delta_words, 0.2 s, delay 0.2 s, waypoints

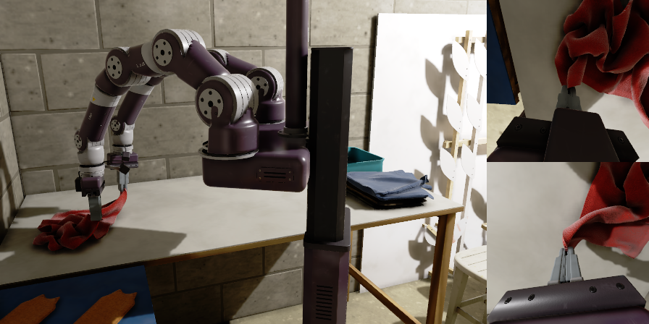R -430 456 1345, -8 100 -4, -83 -9 -56, 3. L -433 454 1089, -1 100 -4, -18 4 98, 3. Base. Camera 1342, 0 27 96, 100 2 0

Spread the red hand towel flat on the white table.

R left 24 up 40 away 15 tipnear 3 cw 3 tipleft 7 close 2 L right 10 up 40 near 14 tipnear 4 cw 14 tipleft 2 close 3 B500500500
